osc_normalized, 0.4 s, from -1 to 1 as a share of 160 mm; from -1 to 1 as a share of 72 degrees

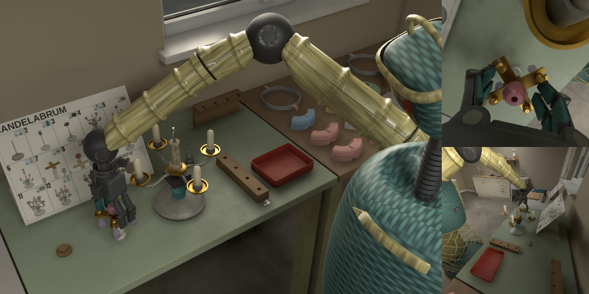R 732 260 96, -1 -1 -100, -99 -11 1, 80. Camera -168 734 1062, 57 -56 -61, -71 -71 -1

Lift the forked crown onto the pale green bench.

[0.003, -0.001, -0.022, 0.000, 0.000, 0.000, -0.36]
